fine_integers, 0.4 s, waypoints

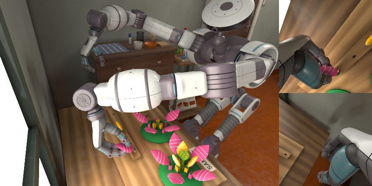R 804 -274 245, -34 1 -94, 94 -3 -34, 40, tips 21 28 153, 33 88 154, 9 88 154. L 851 216 88, -71 45 -54, -60 2 80, 9, tips 21 -41 153, 34 -70 155, 9 -70 155. Base. Camera 1037 692 633, -40 -76 -50, -89 46 2
80430,-27430,24525,-20626,-19973,3573,3974,2128,2799,15347,3338,8803,15438,933,8823,15450,85059,21649,8833,15266,-19824,-12776,909,2147,-4068,15327,3418,-6995,15483,905,-7039,15471,0,0,0

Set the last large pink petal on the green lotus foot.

80388,-27421,24481,-20627,-19973,3580,3995,2177,2724,15346,3336,8808,15435,931,8829,15446,81622,19925,15509,13224,-22163,-13701,649,2162,-4278,15282,3376,-6829,15419,890,-7020,15412,-1,10,4
